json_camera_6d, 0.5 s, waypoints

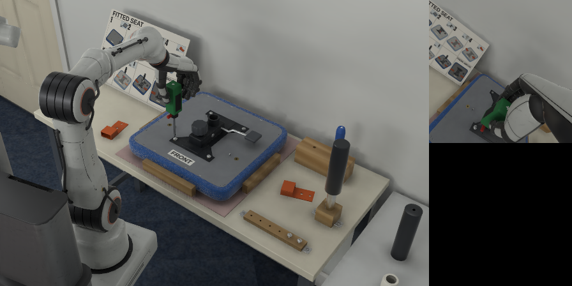R -133 -158 1817, -1 76 65, 62 -50 61, 35, tips 25 39 177, 29 96 178, 5 95 178, -18 89 173, -39 92 155. Base. Camera 1298, 0 -77 -64
{"arm": {"position": [-0.133, -0.158, 1.817], "rotation": [-0.787, -0.407, 0.464, 0.617, -0.503, 0.605], "gripper": 0.035, "thumb": [0.025, 0.039, 0.177], "index": [0.029, 0.096, 0.178], "middle": [0.005, 0.095, 0.178], "ring": [-0.018, 0.089, 0.173], "little": [-0.039, 0.092, 0.155]}, "base": [0.000, 0.000, 0.000]}

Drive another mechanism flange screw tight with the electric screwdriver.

{"arm": {"position": [-0.133, -0.149, 1.826], "rotation": [-0.787, -0.400, 0.469, 0.617, -0.503, 0.606], "gripper": 0.020, "thumb": [0.025, 0.071, 0.166], "index": [0.029, 0.074, 0.171], "middle": [0.005, 0.085, 0.174], "ring": [-0.018, 0.090, 0.173], "little": [-0.039, 0.093, 0.155]}, "base": [0.000, 0.000, 0.000]}
